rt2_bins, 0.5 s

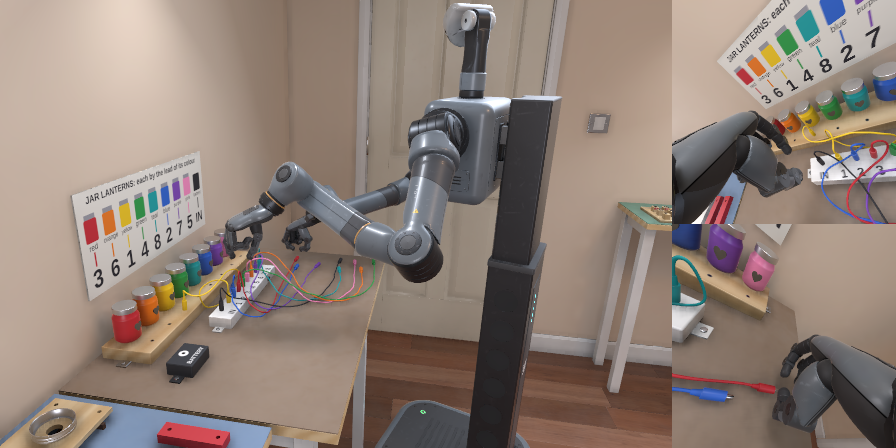R 579 25 29, 0 0 -100, 100 -5 0, 6, tips 18 31 107, 25 62 109, 6 44 75, -13 40 66. L 448 451 188, 8 8 -99, -71 -69 -11, 9, tips 24 -25 124, 25 -66 125, 6 -35 75, -12 -33 68. Base. Camera -283 1255 617, 48 -82 -31, -86 -50 1

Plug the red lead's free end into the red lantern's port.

0 127 131 109 128 128 128 240 128 128 128 128 128 128 128 128 128 128 128 128 128 128 128 128 128 128 231 128 128 128 128 128 128 128 128 128 128 128 128 128 128 128
